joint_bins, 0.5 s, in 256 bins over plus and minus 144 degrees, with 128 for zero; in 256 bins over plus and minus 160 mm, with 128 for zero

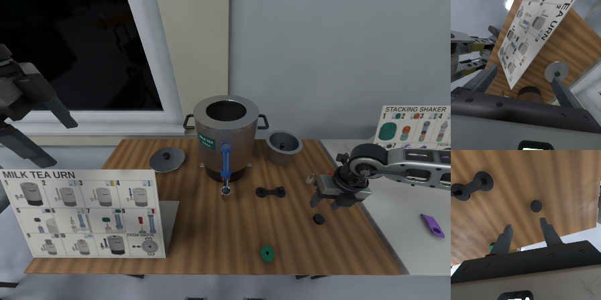R joints 96 71 -124 120 -103 65 57, 338 -310 125, -1 0 -100, -11 -99 0, 55. L joints 141 74 -120 117 -69 101 -28, 343 331 389, 0 0 -100, 94 35 0, 110. Torso joints 468. Base. Head 0 45. Camera 121 0 583, 71 1 -71, 1 -100 0

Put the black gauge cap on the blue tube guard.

118 127 128 120 124 119 121 128 128 128 128 128 128 128 128 255 128 128 128 128 128 128
